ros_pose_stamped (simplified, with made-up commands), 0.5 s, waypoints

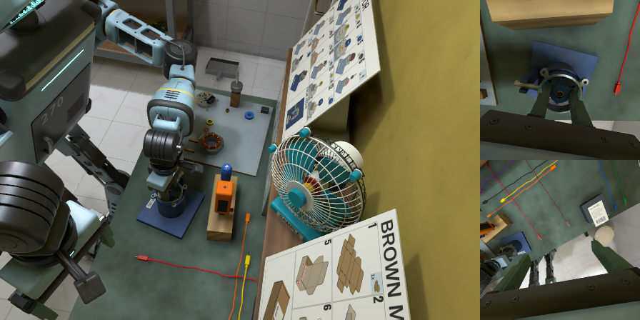R 499 -439 423, 0 0 -100, -16 -99 0, 110. L 460 -102 108, 1 0 -100, -6 -100 0, 33. Base. Camera 728 -528 943, -11 58 -81, 95 30 9
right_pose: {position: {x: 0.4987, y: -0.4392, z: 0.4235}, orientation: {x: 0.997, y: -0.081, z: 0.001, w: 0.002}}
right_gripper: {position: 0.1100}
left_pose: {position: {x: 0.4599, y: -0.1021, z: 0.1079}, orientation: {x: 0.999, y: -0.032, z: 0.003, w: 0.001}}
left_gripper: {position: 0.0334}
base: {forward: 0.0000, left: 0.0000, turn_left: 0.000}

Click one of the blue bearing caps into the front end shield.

right_pose: {position: {x: 0.4987, y: -0.4395, z: 0.4235}, orientation: {x: 0.997, y: -0.081, z: 0.001, w: 0.002}}
left_pose: {position: {x: 0.4604, y: -0.1020, z: 0.0955}, orientation: {x: 0.999, y: -0.032, z: 0.002, w: 0.001}}
left_gripper: {position: 0.0236}
